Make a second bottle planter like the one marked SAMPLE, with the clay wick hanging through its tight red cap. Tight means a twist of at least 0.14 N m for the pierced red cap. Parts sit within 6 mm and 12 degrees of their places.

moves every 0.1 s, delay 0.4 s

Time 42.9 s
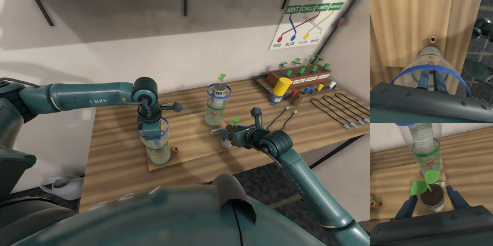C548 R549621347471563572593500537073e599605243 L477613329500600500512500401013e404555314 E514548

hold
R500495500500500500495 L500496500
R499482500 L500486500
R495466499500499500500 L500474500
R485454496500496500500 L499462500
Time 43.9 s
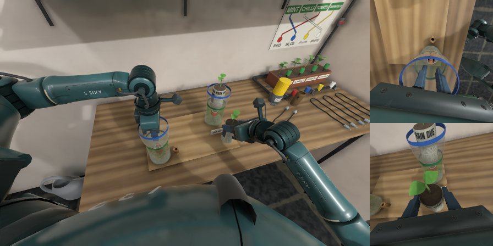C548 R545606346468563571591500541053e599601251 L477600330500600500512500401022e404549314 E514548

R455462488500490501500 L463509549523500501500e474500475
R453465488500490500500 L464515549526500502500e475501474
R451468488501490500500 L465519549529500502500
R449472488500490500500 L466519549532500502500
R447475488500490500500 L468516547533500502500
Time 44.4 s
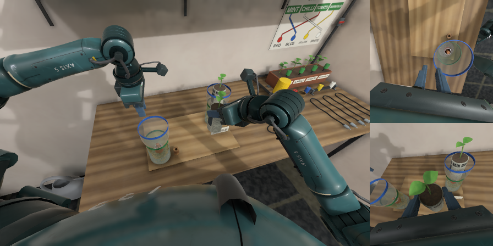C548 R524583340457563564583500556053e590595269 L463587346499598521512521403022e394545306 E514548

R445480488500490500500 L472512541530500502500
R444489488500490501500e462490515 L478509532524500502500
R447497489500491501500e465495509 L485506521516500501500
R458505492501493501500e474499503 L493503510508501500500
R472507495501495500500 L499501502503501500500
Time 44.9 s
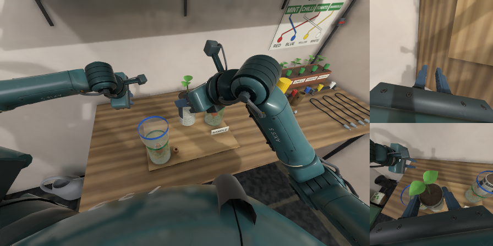C548 R497568334446563555571500570053e573586285 L445596372495572569510569428022e384548294 E514548

R486506498
hold
hold
hold
hold
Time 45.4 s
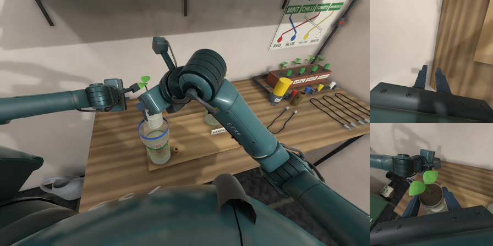C548 R474568329439563548562500579053e561584287 L439598379494557582509582443022e383549292 E514548

R501512500
R502526501
R502537501
R501540500
R500539500
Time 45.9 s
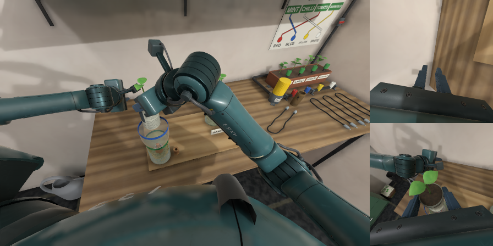C548 R474570329439563548562500579053e561586286 L439598379494557582509582443022e383549292 E514548

R501534500
R501526500
R500518500
R500509499e499506494
hold
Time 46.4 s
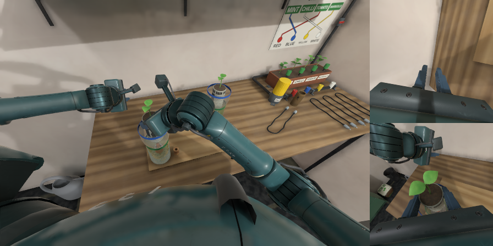C548 R474590330439563548562500579053e567595278 L439598379494557582509582443022e383549292 E514548

hold
hold
R500503501499500499510
R500503501499500499509
R500501501500500500500
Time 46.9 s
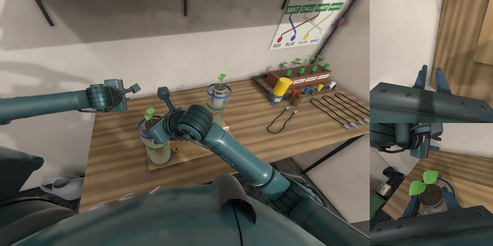C548 R474594329438562548562500579053e567598275 L439598379494557582509582443022e383549292 E514548

hold
R504496497
R510489492
R521482487501501499500
R533478484502503499500
R544483493504507497500
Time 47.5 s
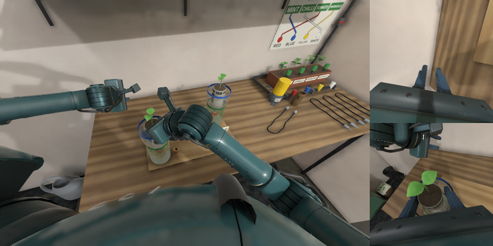C548 R475595329439563548561500579062e568597275 L439598379494557582509582443022e383549292 E514548

R552496510507512494500
R554503528509515492500
R550504539509516491500
R542501540509515492500
R532499532508512494500
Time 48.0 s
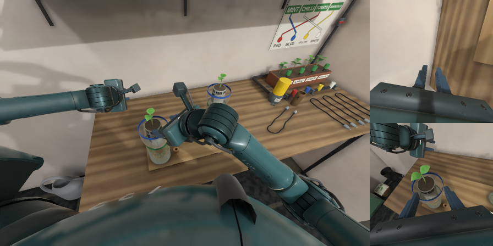C548 R491586325444562555567494574062e580597273 L439598379494557582509582443022e383549292 E514548

R521498520505508496500
R510499508
hold
hold
R499500500
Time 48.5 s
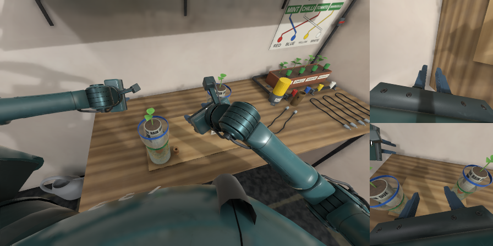C548 R513588342469558575581475553062e588594272 L439598379494557582509582443022e383549292 E514548

hold
hold
hold
hold
hold
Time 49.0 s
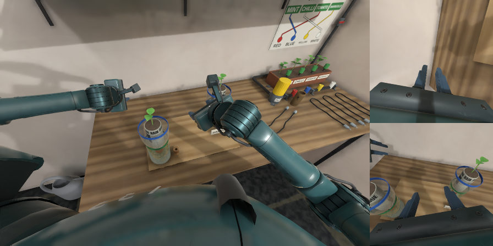C548 R514587344471558576582474551062e588594272 L439598379494557582509582443022e383549292 E514548

hold
hold
hold
hold
hold
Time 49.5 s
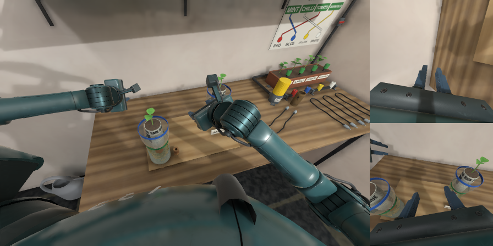C548 R514587344471558576582474551062e588594272 L439598379494557582509582443022e383549292 E514548

done
